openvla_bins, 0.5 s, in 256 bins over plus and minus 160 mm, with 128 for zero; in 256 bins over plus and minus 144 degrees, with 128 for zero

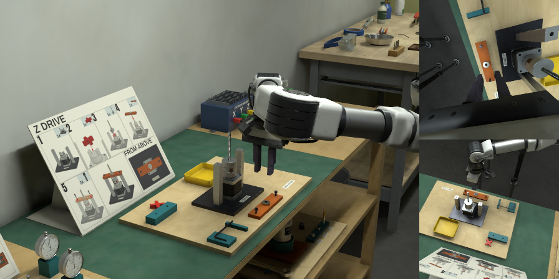R 142 76 1612, -1 93 36, -86 -19 47, 26. Base. Camera 761, 0 -94 -35

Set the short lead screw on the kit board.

87 47 123 128 128 128 61 128 128 128
